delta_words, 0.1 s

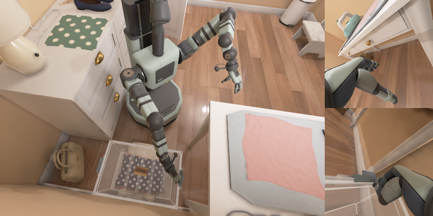R 137 1116 48, 14 97 -18, 58 -23 -78, 0, tips 18 37 67, 15 39 104, 5 36 63, -9 33 56. L 427 730 534, 1 100 -1, -66 1 75, 81, tips 13 10 103, 18 -89 104, 3 -89 105, -11 -90 102. Camera 1419, 3 89 46, 100 -3 0

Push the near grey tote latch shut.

R left 5 down 1 away 5 tipaway 1 tipleft 1t501500500i500498499m500500500r500500500 L right 1 near 1 tipaway 0
